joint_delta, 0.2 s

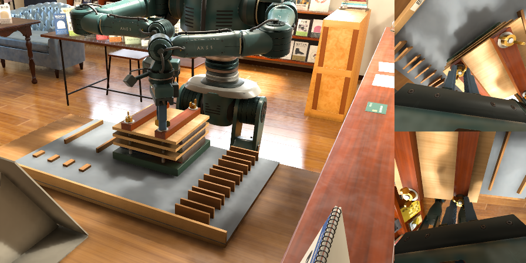R joints 82 27 -90 118 82 -90 -108, 345 -51 161, 0 0 -100, 34 -94 0, 18. L joints 84 17 -89 74 85 -88 7, 531 59 160, 0 0 -100, -76 -64 0, 18. Torso joints 487. Base. Camera 1404 590 603, -82 -40 -42, -44 90 2

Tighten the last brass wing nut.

R498499503498500499793482 L508503490506506509319482 B500500500
